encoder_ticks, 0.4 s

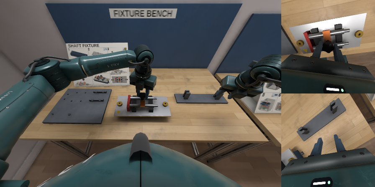R joints 70 83 -68 122 -113 82 63, 431 -398 152, 37 -17 -91, -40 -92 1, 38. L joints 85 12 -85 87 -95 94 52, 455 -10 125, 0 0 -100, -39 -92 0, 35. Torso joints 426. Base. Head 0 46. Camera 110 0 492, 70 0 -72, 0 -100 0
2848,2988,1274,3434,768,2986,2763,38,3019,2185,1082,3040,969,3114,2636,35,426,0,0,2048,2048,2569

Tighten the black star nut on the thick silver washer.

2848,2988,1274,3434,768,2986,2763,38,3029,2185,1070,3038,981,3105,2042,0,426,0,0,2048,2049,2567
